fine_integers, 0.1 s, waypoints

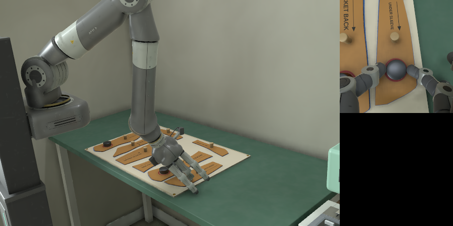R 420 -224 28, 51 -3 -86, -5 -100 1, 37, tips 0 -31 176, 30 97 175, 0 29 179, -30 96 176. Base. Camera -289 -1217 660, 53 79 -31, 81 -58 -8
42017,-22378,2798,30067,-644,8319,3684,0,-3092,17603,3034,9660,17495,0,2922,17864,-3034,9622,17574,0,0,0

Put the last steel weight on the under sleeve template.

42003,-22364,2806,30076,-549,8293,4236,0,-3421,17604,3034,9683,17466,0,3252,17867,-3034,9569,17598,1,0,7
